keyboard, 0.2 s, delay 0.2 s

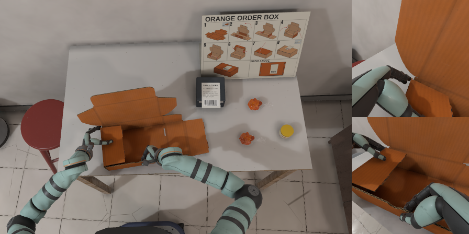R -159 1272 277, -53 77 -37, -15 34 93, 0, tips 14 31 104, 18 39 104, 7 43 104. L -319 1252 382, 71 56 43, 65 -28 -70, 81, tips 13 7 103, 18 -86 105, 4 -89 105. Base. Camera 1326, -2 94 34, 100 3 0

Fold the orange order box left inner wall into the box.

L> s7 k2 q4 j3 x15 thumb 1 -2 0 index 0 2 0 middle 0 3 0
